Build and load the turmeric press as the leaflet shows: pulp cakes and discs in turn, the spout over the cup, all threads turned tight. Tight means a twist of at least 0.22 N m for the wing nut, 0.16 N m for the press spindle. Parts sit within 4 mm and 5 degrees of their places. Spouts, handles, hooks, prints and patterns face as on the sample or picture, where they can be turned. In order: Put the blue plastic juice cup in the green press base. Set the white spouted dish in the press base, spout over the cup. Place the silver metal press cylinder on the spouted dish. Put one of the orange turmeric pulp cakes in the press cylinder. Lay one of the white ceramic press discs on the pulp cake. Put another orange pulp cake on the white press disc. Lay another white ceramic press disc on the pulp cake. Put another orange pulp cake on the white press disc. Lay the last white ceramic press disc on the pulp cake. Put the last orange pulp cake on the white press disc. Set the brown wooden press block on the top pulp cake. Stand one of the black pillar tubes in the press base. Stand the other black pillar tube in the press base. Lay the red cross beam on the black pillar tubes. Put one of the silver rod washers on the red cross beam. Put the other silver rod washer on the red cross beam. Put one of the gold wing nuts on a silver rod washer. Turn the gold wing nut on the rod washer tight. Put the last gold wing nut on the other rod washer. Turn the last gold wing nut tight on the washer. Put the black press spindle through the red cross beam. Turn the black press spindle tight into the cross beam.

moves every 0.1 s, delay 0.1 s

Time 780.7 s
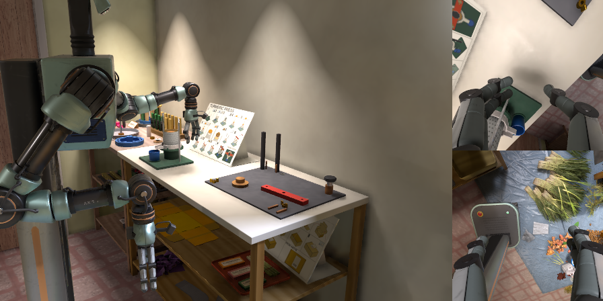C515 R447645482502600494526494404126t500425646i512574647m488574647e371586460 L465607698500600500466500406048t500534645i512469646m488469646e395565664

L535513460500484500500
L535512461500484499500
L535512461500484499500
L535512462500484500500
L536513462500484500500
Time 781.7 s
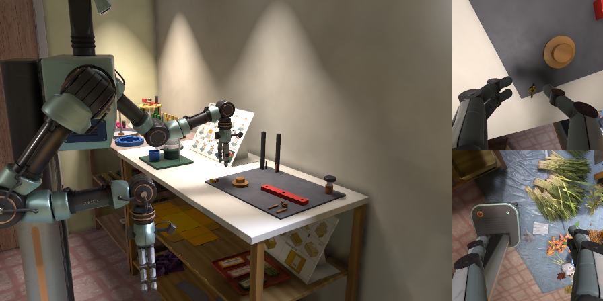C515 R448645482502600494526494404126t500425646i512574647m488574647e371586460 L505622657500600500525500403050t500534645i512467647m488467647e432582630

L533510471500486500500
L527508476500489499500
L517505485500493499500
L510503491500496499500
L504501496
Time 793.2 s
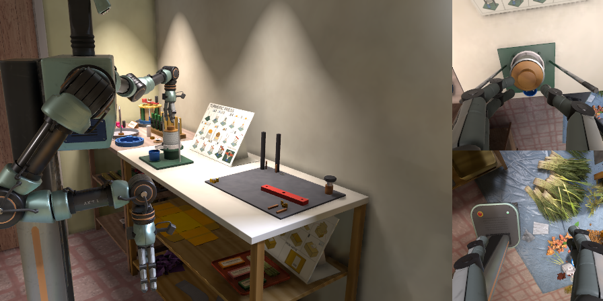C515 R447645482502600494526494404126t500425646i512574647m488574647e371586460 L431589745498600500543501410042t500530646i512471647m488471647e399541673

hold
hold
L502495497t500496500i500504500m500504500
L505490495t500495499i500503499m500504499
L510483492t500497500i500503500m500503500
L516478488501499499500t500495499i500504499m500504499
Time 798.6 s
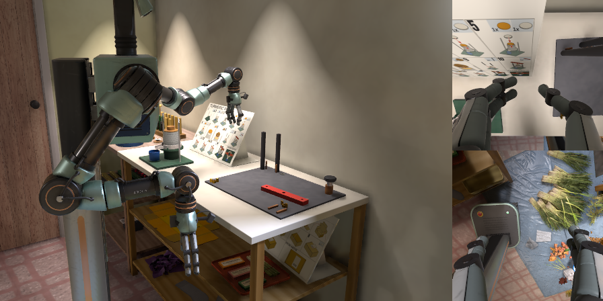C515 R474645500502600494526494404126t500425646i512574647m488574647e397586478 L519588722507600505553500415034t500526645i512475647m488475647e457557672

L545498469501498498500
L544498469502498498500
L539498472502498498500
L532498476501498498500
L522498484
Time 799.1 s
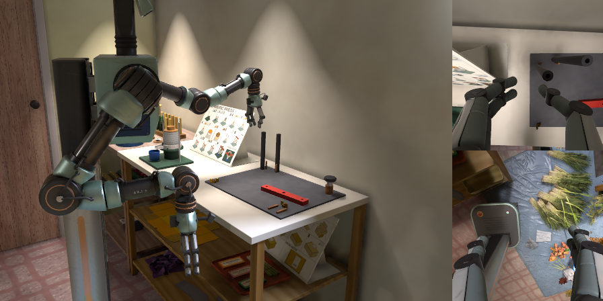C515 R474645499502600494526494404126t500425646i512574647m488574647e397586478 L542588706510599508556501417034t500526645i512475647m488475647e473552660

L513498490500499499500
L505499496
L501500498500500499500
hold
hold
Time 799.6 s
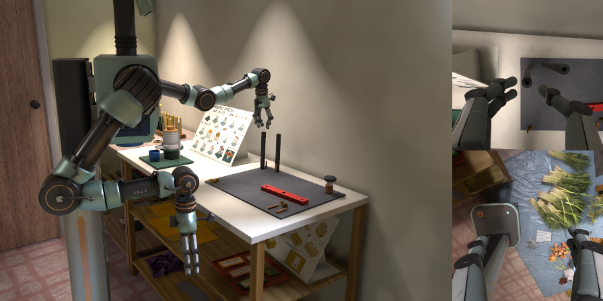C515 R474645499502600494526494404126t500425646i512574647m488574647e397585477 L548588703511599508557500418034t500526645i512475647m488475647e475550658

hold
hold
L499502499
L499507499
L498513500
L498517500
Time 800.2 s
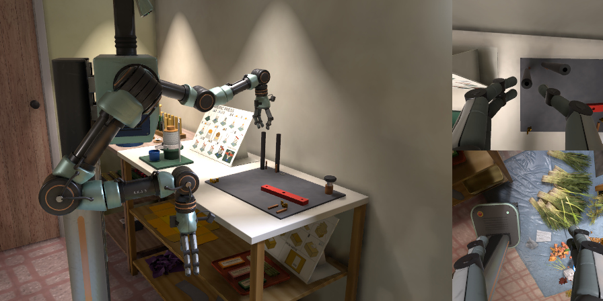C515 R474645499502600494526494404126t500425646i512574647m488574647e397586477 L548589703511599508557500418034t500526645i512475647m488475647e475551658

L499517500
L499516499
L499516499
L499515499
L499512499
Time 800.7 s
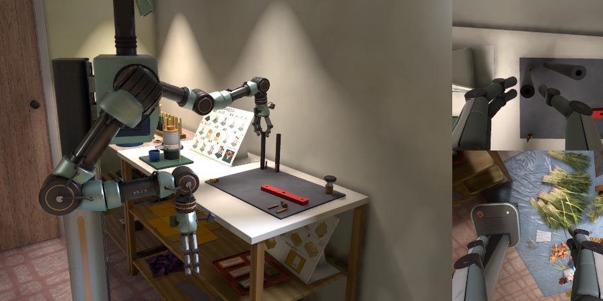C515 R474645499502600494526494404126t500425646i512574647m488574647e397586477 L548600703511599508557500418034t500526645i512475647m488475647e474555658

L499508499
L499504499
hold
hold
hold
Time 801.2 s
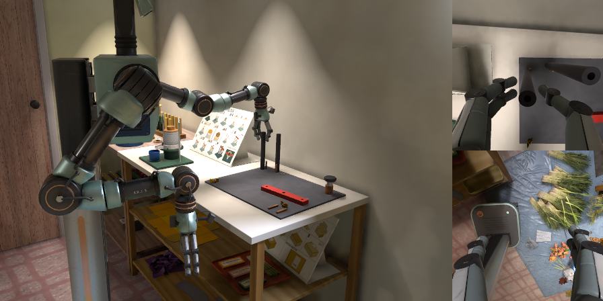C515 R474645499502600494526494404126t500425646i512574647m488574647e397586477 L548603703511599508557500418034t500526645i512475647m488475647e473556657

Lt500496501i500505500m500506500
hold
Lt500496500i500505500m500506500
Lt500494500i500505500m500506500
Lt500494500i500505500m500506500
Lt500495500i500505500m500506500
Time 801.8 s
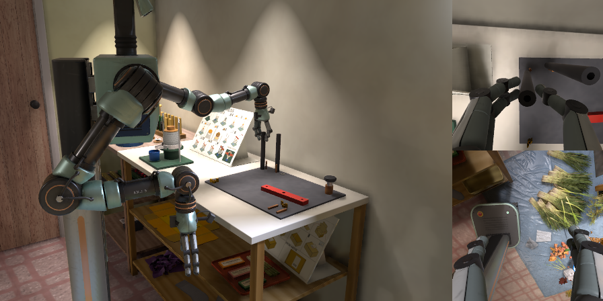C515 R474645499502600494526494404126t500425646i512574647m488574647e397586477 L548603703511599508557500418019t500519646i512482647m488484647e473556657

Lt500494500i500505500m500506500
Lt500497500i500505500m500506500
Lt500498499i500501499m500502499
Lt500495498i500503499m500504498
Lt500491496i500505498m500506497
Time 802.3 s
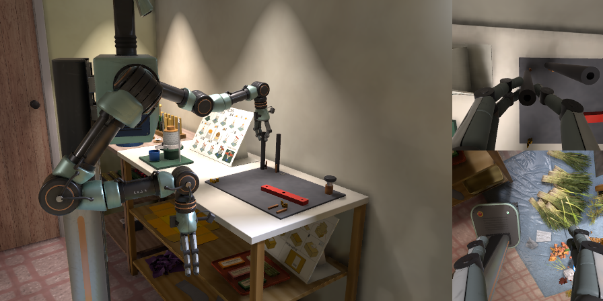C515 R474645499502600494526494404126t500425646i512574647m488574647e397586477 L548603703511599508557500418014t500517646i512485647m488487648e473556657

Li500506498m500507497
L499497499t500491497
L499494499
L499492499
L499491499t500492497
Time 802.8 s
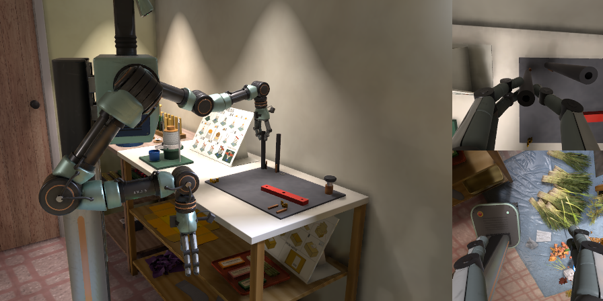C515 R474645499502600494526494404126t500425646i512574647m488574647e397586477 L548602703511599508557500418012t500515646i512486647m488487647e473555657

L499493499
hold
L498498499
hold
hold
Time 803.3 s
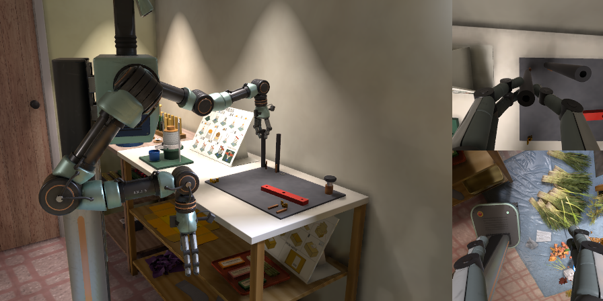C515 R474645499502600494526494404126t500425646i512574647m488574647e397586477 L548600703511599508557500418012t500515646i512486647m488487647e473555658

L499494499t500486494i500510496m500512495
L499489499t500479489i500516493m500518492
L499483500t500476488i500518492m500520491
L499479500i500518492
L498476500500499500500t500478489
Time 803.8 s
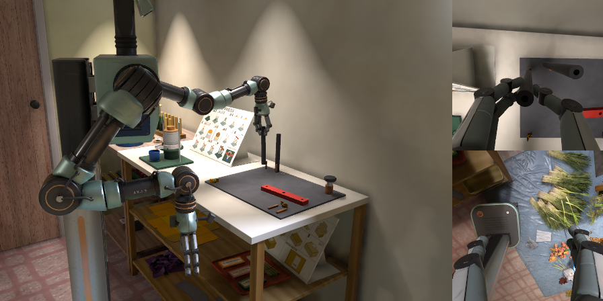C515 R474645499502600494526494404126t500425646i512574647m488574647e397586477 L548594703511599508557500418010t500514645i512486646m488488647e474553658

L495474501500497500500
L486471507500494500500
L478470513500493500500
L475475515500493500500
L477479513500494500500
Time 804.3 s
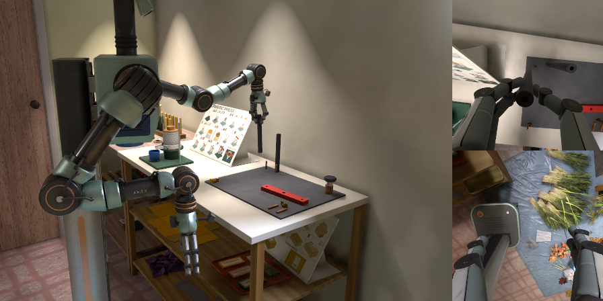C515 R474645499502600494526494404126t500425646i512574647m488574647e397586477 L541582707511599509564500423010t500514645i512487646m488488647e472551661

L483485509500495501500
L490491505
L496495501500499500500
hold
L499498499
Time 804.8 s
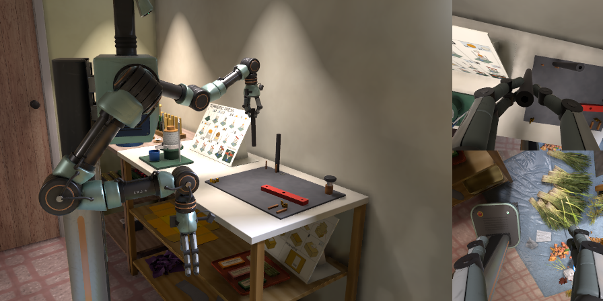C515 R474645499502600494526494404126t500425646i512574647m488574647e397586477 L535576711510599509569500427010t500514645i512487646m488488647e469551665

hold
B499500501
B491497509
B478493521
B468490530
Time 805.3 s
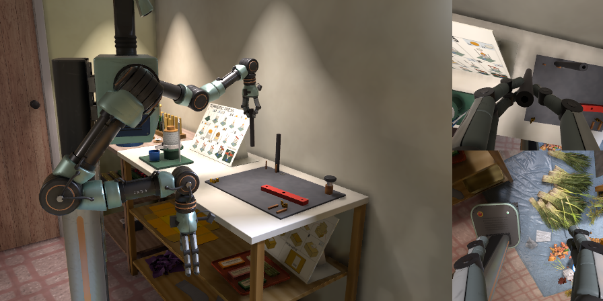C515 R473645500501600494528494404126t500425646i512574647m488574647e397585477 L532577713509599509570500428010t500514645i512487646m488488647e467551665

B468491530
B479494520
hold
hold
hold
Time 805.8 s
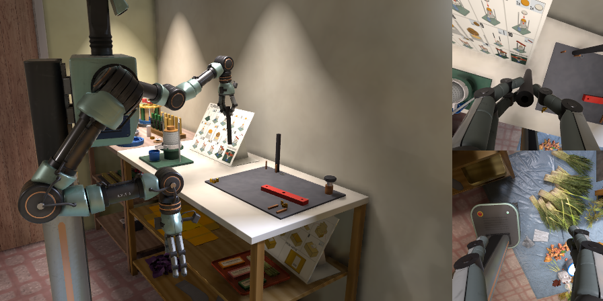C515 R465645497503600495535494406126t500425646i512574647m488574647e392586469 L508576713510599511575500434010t500514645i512487646m488488647e447551662

hold
hold
hold
hold
hold
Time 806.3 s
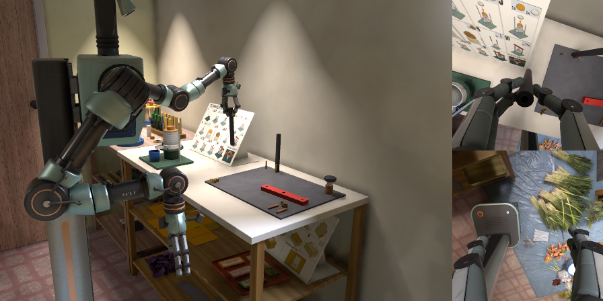C515 R466644498503600494535494406126t500425646i512574647m488574647e392585469 L508576714509599510575500434010t500514645i512487646m488488647e447551663

hold
hold
L495496502501499499500
L490493507502497499500
L485490515504495498500
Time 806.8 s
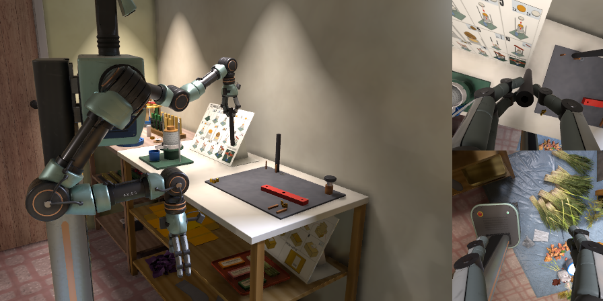C515 R466645498502600494535494406126t500425646i512574647m488574647e392585469 L508575716509599512576500435010t500514645i512487646m488488647e446551664

L481488522505493497500
L475485530506490496500
L469481535508487495500
L464480535507487495500
L460480534505486495500
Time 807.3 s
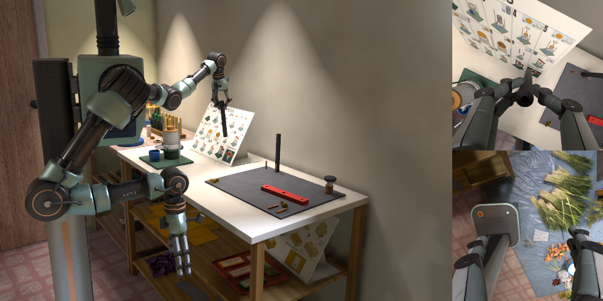C515 R466645498502600494535494406126t500425646i512574647m488574647e392586469 L494568733513596525587501451010t500514645i512487646m488488647e435551671

L460481532503487495500
L459481530503487495500
L457481528502486496500
L456481526500486497500
L455481523498486498500i500518492m500521490
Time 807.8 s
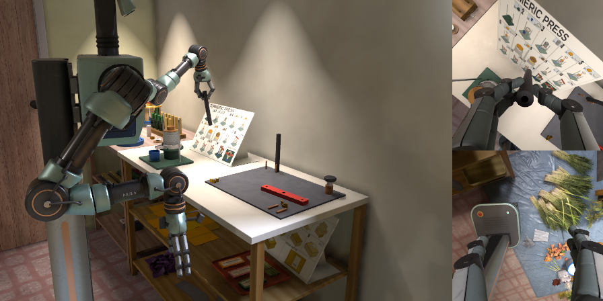C515 R466645498502600494535494406126t500425646i512574647m488574647e392586469 L474559748514594532596495472010t500514645i512487646m488488647e422547679

L454480521498486498500
L452480518497486499500
L451480516495487500500
L449480514494487500500
L450481511493487501500
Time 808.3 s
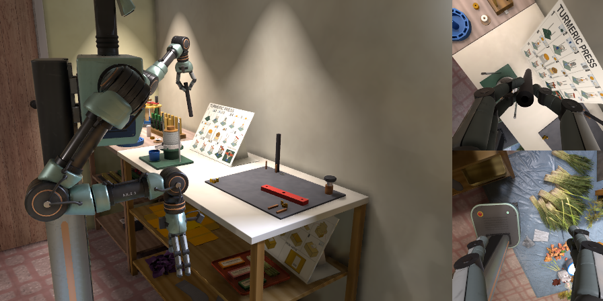C515 R466645498502600494535494406126t500425646i512574647m488574647e392586469 L446549760508596527600492500010t500514645i512487646m488488647e411534684

L451482509492487502500
L453482507492487503500
L461486503493490503500
L467490501494492503500
L475495500495494503500
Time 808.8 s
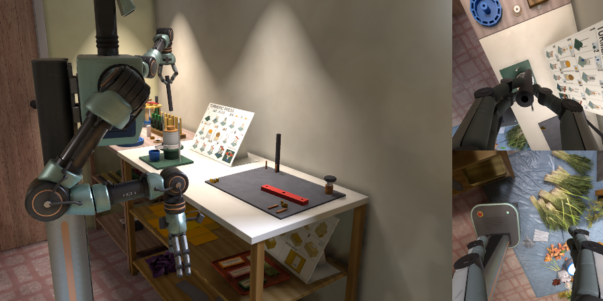C515 R466645498502600494535494406126t500425646i512574647m488574647e392586469 L423542764500599513598497521010t500514645i512487646m488488647e411516684

L485499499497496503500
L493501499499497502500
L497501499
hold
hold
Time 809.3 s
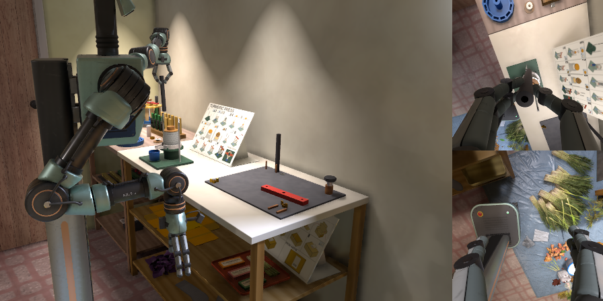C515 R466645498502600494535494406126t500425646i512574647m488574647e392586469 L419543764497599510597500526010t500514645i512487646m488488647e410511684

hold
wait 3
L499499497
hold
hold
hold
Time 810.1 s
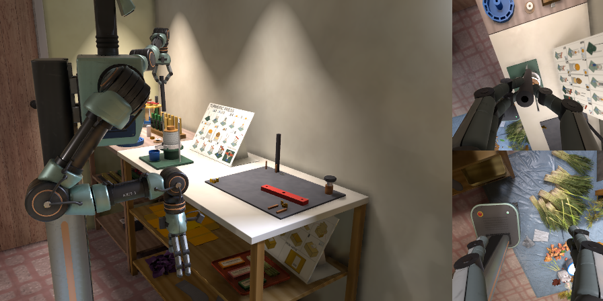C515 R466645498502600494535494406126t500425646i512574647m488574647e392586469 L419543764497599510597500526010t500514645i512487646m488488647e410512684

L498500498500500501500
L498501498
L498503498500500502500
L498503498
L499502498
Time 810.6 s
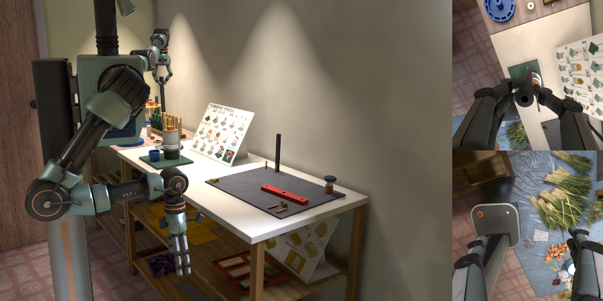C515 R466645498502600494535494406126t500425646i512574647m488574647e392586469 L418544764495599510597502526010t500514645i512487646m488488647e410514684

L499500498
hold
L498498498
L498499498
L498499497
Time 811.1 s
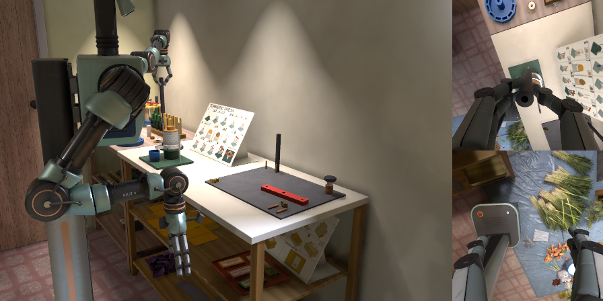C515 R466645498502600494535494406126t500425646i512574647m488574647e392586469 L418545764495599510597503526010t500514645i512487646m488488647e410515684

L500499497t500479490
L501498497
hold
L501499498
L500499500
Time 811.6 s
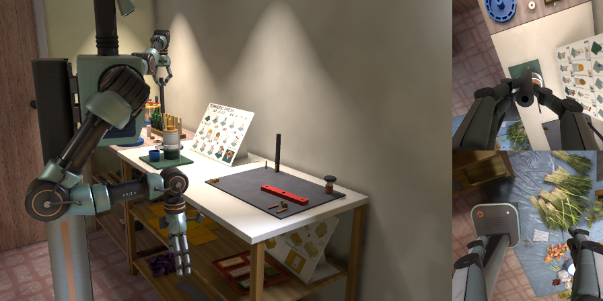C515 R466645498502600494535494406126t500425646i512574647m488574647e392586469 L418545764495599510597503526010t500514645i512487646m488488647e410516685

hold
L498499499
hold
L498500498
L499501497
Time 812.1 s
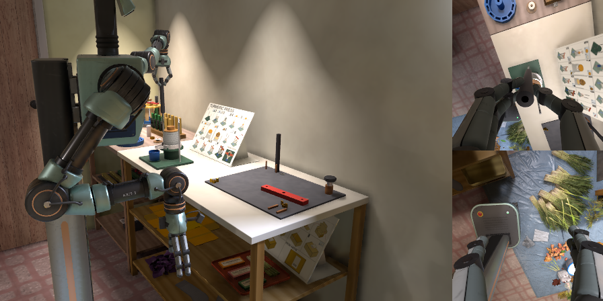C515 R466645498502600494535494406126t500425646i512574647m488574647e392586469 L418545764495599510597502526010t500514645i512487646m488488646e410515684

hold
L500501499
hold
hold
L499498499
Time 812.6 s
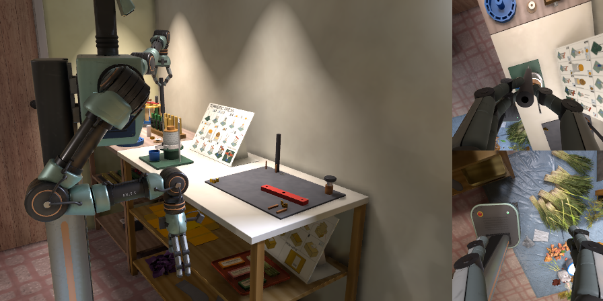C515 R466645498502600494535494406126t500425646i512574647m488574647e392586469 L418545764495599510597502526010t500514645i512487646m488488646e410516685

L499496499
L500494499
L500492498
hold
L499496498
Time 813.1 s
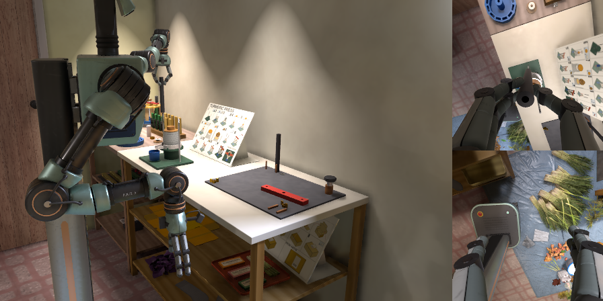C515 R466645498502600494535494406126t500425646i512574647m488574647e392586469 L418543764495599510597502526010t500514645i512487646m488488646e410513684

hold
hold
hold
hold
L499500498
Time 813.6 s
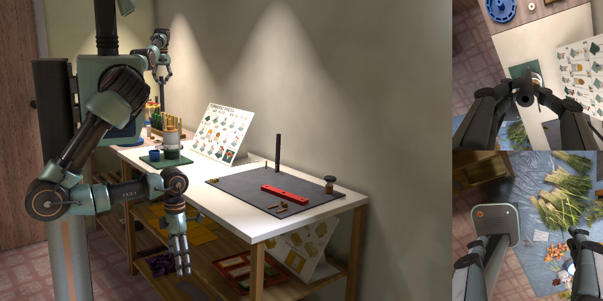C515 R466645498502600494535494406126t500425646i512574647m488574647e392586469 L418543764495599510597503526010t500514645i512487646m488488646e410512684

L500501499499500500500
L500502499
L501501498
L500501499
L500500499
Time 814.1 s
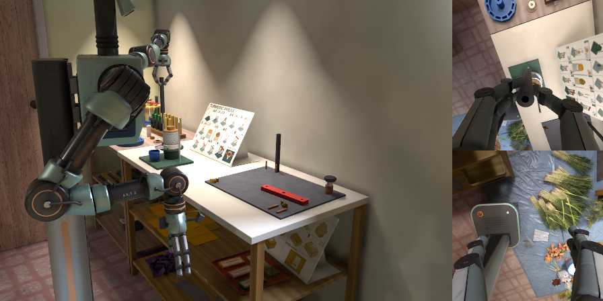C515 R466645498502600494535494406126t500425646i512574647m488574647e392586469 L418545764495599509597503526010t500514645i512487646m488488646e410509683

L499499499e499492499
L498499499e498492499
L497498497e501504502
L498498496e501517503
L500499496
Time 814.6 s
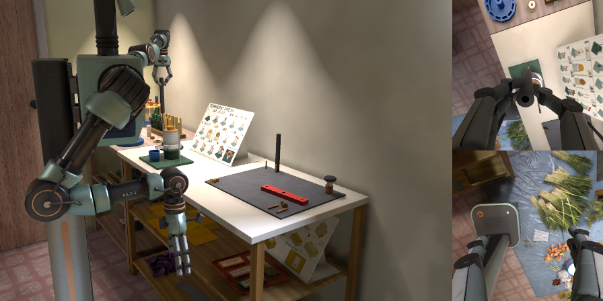C515 R466645498502600494535494406126t500425646i512574647m488574647e392586469 L418545764495599509597503526010t500514645i512487646m488488646e410510684

L501499496
L501499497
L501498499
L500498500
Le498479497
